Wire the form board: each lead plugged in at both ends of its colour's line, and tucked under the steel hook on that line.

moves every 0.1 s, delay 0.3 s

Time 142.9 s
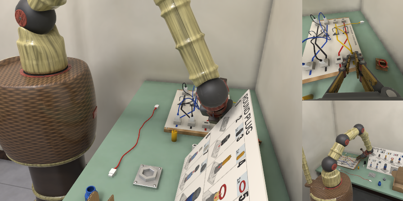C526 R562617445532570563591496458015e485483430

hold
R499504502499500500500
R499505502498500500500
R499507501497501501500
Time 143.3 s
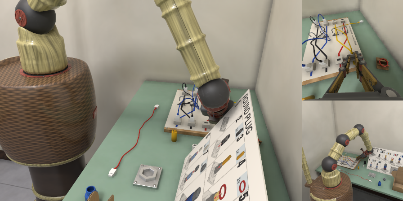C526 R562617445532570564590499456015e486483430

R498507501497501501500
R498508501496500501500
R498509502
R498510503
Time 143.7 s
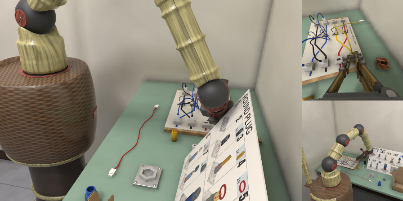C526 R562618445532571563590499456015e486484430

R498512503
R498513503
hold
R498513504
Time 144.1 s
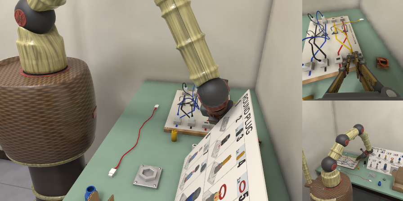C526 R562618445532572562590498456015e486484431

Re507504500
hold
hold
hold
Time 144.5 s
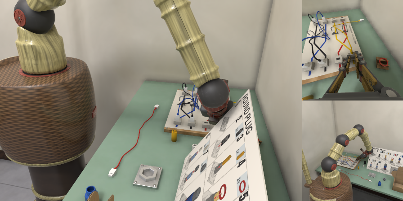C526 R562618445532572562590498456015e486484430

R498507503499500501517
R498501502500500500500
R498500502
hold
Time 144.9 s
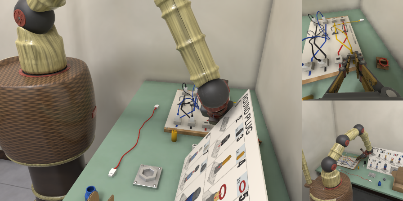C526 R562618445532572562590498456015e487484430

R498499502
hold
hold
hold
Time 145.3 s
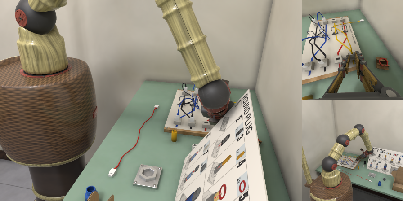C526 R563618445532571563590498457021e486484430

hold
R499499501
hold
hold
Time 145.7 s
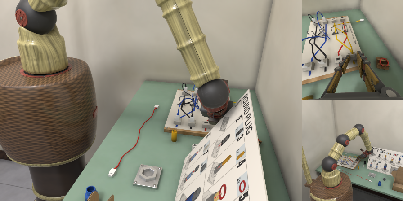C526 R562618445532572562590498456031e486483430

hold
hold
hold
hold
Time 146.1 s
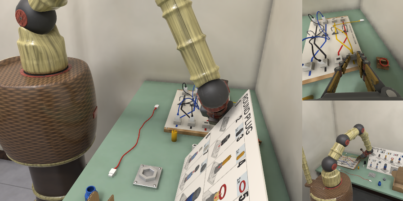C526 R562618445532572562590498456031e486483430

hold
hold
hold
hold
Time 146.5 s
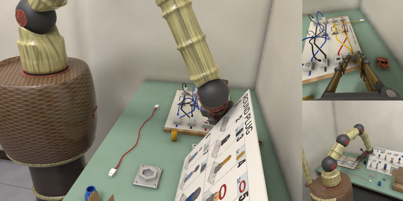C526 R562618445532572562590498456031e486483430

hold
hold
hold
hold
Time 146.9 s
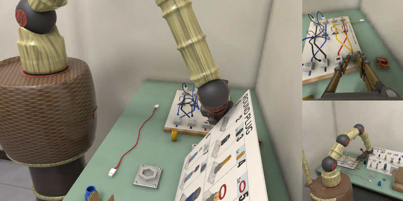C526 R562618445532572562590498456031e486483430

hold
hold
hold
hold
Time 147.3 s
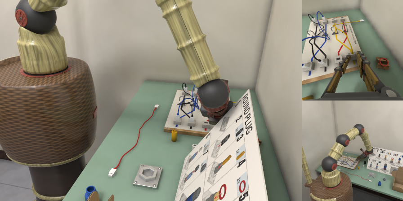C526 R562618445532572562590498456031e486483430

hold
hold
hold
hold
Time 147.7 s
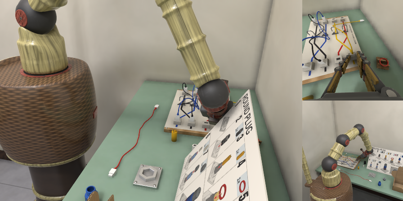C526 R562618445532572562590498456031e486483430

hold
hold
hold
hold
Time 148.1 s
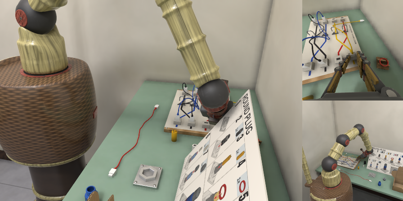C526 R562618445532572562590498456031e486483430

R498496500
R497493498
R497486496
R497479495
